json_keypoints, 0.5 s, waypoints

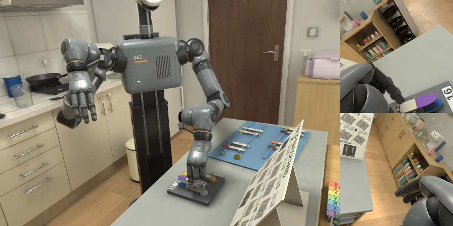R 480 -301 324, 0 1 -100, 100 0 0, 96, tips 17 -13 122, 29 106 123, 6 107 125, -18 107 121. L 606 5 65, 0 -4 -100, -84 54 -3, 3, tips 16 -32 124, 25 -59 125, 6 -44 70, -13 -40 62. Base. Camera 1334 -260 596, -91 24 -34, 28 96 -7
{"right": {"points": [480.1, -301.9, 444.4, 421.9, -301.3, 324.6, 537.9, -301.3, 324.3], "thumb": [16.9, -12.7, 121.9], "index": [29.1, 106.0, 123.5], "middle": [5.6, 107.0, 124.6], "ring": [-18.0, 106.8, 121.1]}, "left": {"points": [605.3, 10.0, 184.7, 596.1, 11.4, 64.5, 615.7, -1.3, 65.1], "thumb": [16.4, -31.6, 123.5], "index": [24.6, -59.3, 125.2], "middle": [5.6, -43.7, 69.9], "ring": [-13.2, -40.2, 61.8]}, "base": [0.0, 0.0, 0.000]}

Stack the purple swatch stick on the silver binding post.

{"right": {"points": [480.1, -302.0, 444.4, 421.9, -301.4, 324.6, 537.9, -301.4, 324.3], "thumb": [16.8, -12.7, 121.9]}, "left": {"points": [606.0, 7.5, 175.7, 597.9, 8.7, 55.6, 614.8, -2.2, 56.0], "thumb": [17.3, -35.6, 122.7], "index": [24.6, -55.7, 124.1], "middle": [5.6, -43.6, 70.7], "ring": [-13.1, -40.2, 62.5]}, "base": [0.0, 0.1, 0.000]}
